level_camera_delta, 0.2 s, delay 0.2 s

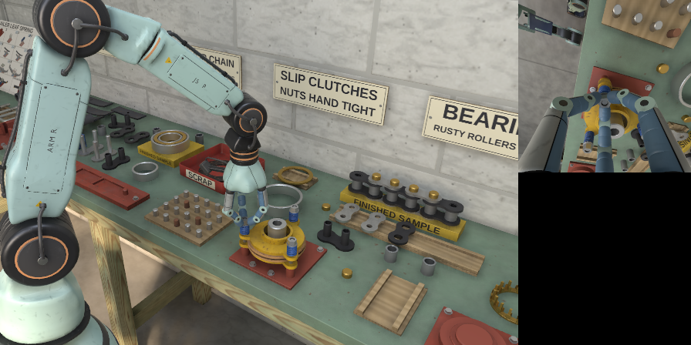R -29 599 852, 0 100 0, 76 0 65, 10, tips 0 -14 146, 12 5 145, -11 6 145. Base. Camera 707, 0 49 87, 100 0 0

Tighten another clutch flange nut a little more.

R501500500500546500509t500526483i469485476m529482475 B500500500
